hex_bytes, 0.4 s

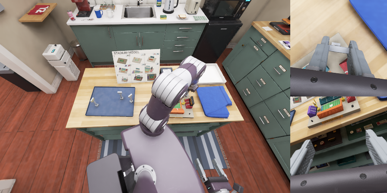R 327 669 -7, -7 39 92, 98 19 -1, 94. L 379 730 513, 35 87 34, 69 1 -73, 35. Base. Head 67 60. Camera 862, 0 86 51, 100 0 0

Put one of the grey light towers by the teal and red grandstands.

80080080080080080000080080080080080080057E800800800800800
